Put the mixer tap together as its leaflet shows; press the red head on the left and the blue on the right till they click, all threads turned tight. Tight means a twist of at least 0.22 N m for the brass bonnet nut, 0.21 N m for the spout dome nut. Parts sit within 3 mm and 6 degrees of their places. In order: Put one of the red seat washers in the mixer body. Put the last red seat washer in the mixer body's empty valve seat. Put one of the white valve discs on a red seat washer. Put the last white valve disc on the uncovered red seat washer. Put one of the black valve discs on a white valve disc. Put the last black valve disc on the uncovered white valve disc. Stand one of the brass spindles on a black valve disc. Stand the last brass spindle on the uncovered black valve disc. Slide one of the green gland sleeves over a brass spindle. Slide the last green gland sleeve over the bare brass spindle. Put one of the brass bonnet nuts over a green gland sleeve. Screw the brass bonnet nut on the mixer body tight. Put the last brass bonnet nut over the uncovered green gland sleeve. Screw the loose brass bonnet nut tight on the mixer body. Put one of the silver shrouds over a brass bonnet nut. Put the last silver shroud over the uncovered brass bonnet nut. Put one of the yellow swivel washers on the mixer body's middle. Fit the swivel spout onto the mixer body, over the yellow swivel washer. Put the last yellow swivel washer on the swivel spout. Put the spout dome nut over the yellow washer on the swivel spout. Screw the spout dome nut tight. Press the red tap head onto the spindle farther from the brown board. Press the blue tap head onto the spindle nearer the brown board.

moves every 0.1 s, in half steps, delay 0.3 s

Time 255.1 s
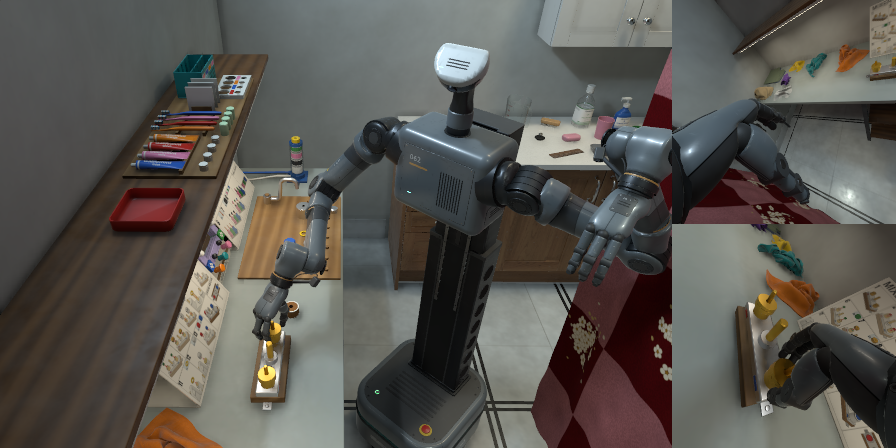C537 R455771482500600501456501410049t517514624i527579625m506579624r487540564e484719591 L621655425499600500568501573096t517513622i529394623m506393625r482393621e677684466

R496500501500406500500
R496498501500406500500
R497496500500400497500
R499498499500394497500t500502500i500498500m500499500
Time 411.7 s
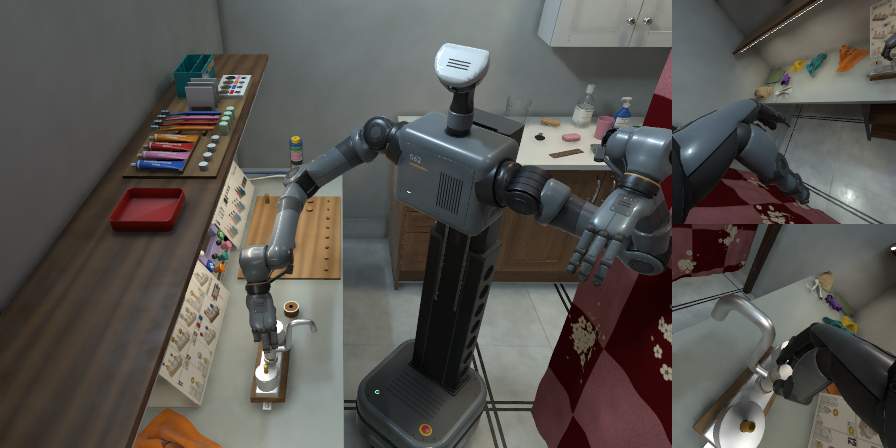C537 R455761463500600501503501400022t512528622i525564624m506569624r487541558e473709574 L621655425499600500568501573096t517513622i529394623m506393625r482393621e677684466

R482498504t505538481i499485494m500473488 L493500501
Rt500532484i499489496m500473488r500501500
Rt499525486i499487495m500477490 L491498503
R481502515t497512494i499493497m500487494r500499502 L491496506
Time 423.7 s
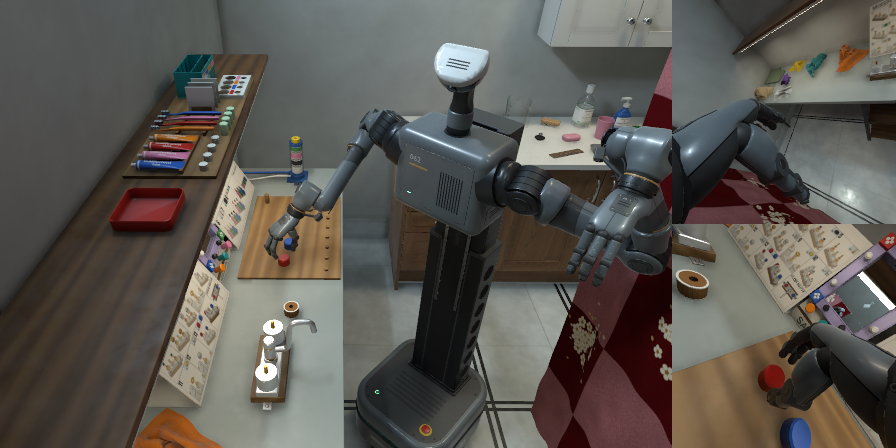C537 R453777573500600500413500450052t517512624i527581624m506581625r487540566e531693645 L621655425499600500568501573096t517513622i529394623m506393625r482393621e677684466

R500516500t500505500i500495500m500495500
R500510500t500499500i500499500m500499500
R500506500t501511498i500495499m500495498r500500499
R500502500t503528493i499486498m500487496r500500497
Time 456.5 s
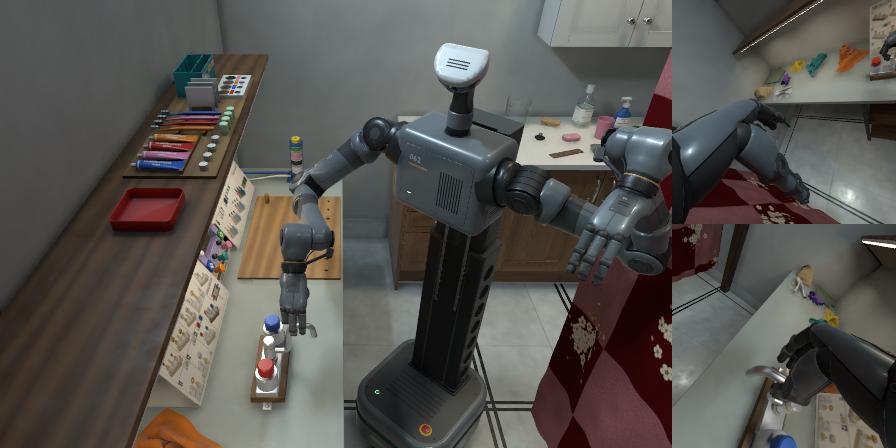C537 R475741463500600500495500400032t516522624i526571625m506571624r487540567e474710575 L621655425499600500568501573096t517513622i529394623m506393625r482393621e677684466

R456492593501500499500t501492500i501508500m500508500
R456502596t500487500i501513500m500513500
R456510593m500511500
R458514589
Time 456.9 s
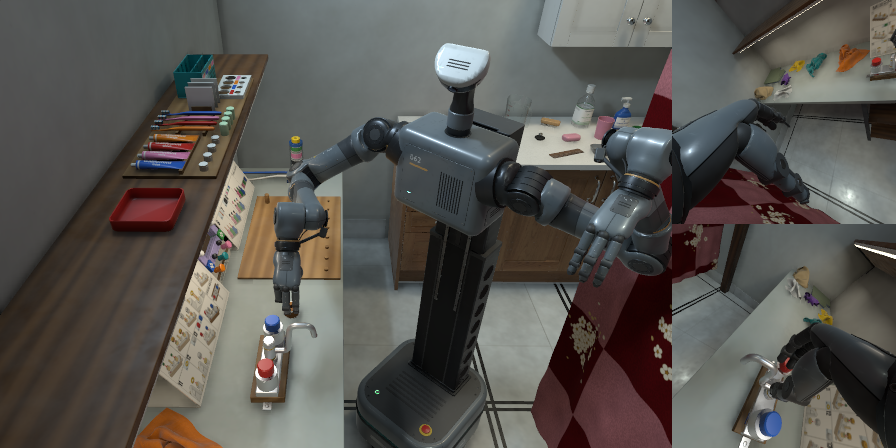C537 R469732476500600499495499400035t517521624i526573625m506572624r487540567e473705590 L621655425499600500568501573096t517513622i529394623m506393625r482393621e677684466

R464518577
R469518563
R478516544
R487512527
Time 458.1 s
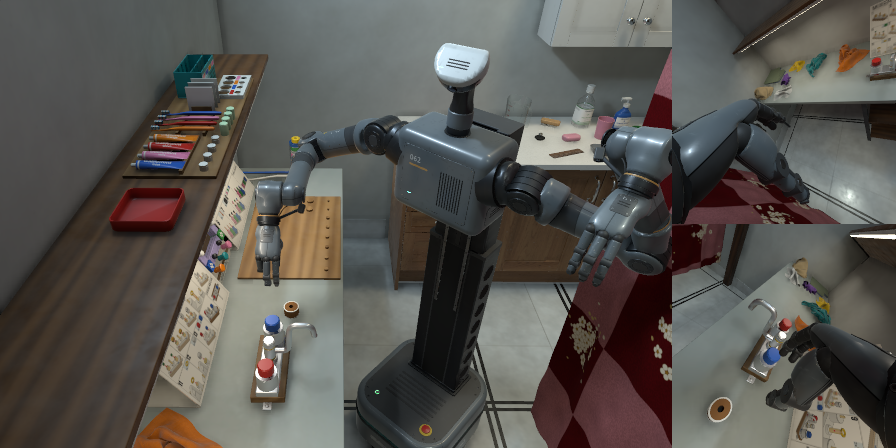C537 R455738504500600500495500400059t516509624i527585625m506585624r487540567e480697614 L621655425499600500568501573096t517513622i529394623m506393625r482393621e677684466

hold
hold
hold
hold
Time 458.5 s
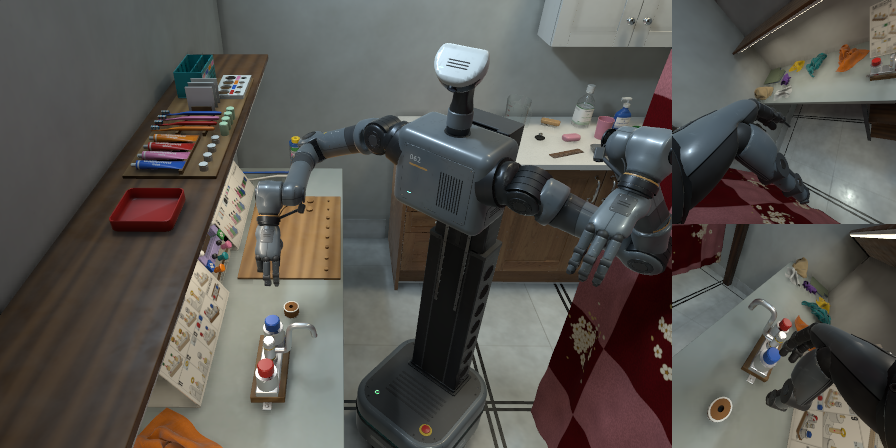C537 R455738504500600500495500400059t516509624i527585625m506585624r487540567e480697614 L621655425499600500568501573096t517513622i529394623m506393625r482393621e677684466

hold
hold
hold
hold
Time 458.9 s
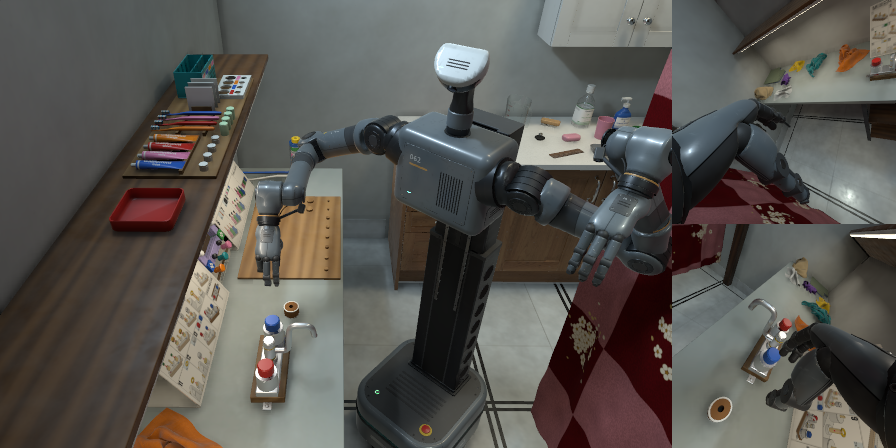C537 R455738504500600500495500400059t516509624i527585625m506585624r487540567e480697614 L621655425499600500568501573096t517513622i529394623m506393625r482393621e677684466

done
